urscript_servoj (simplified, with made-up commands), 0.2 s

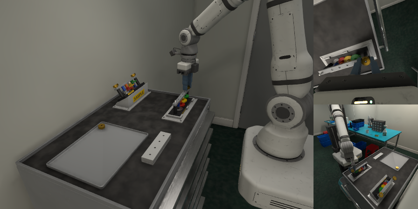R joints 23 11 119 0 50 -8, 447 -167 80, 0 0 -100, -26 -97 0, 26. Torso joints 517. Base. Camera 207 726 457, 36 -81 -46, -92 -40 -2
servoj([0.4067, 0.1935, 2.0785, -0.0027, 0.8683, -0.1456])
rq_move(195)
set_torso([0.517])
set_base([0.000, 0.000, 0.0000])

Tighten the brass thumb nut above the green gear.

servoj([0.4066, 0.1959, 2.0787, -0.0028, 0.8670, 0.2695])
rq_move(255)
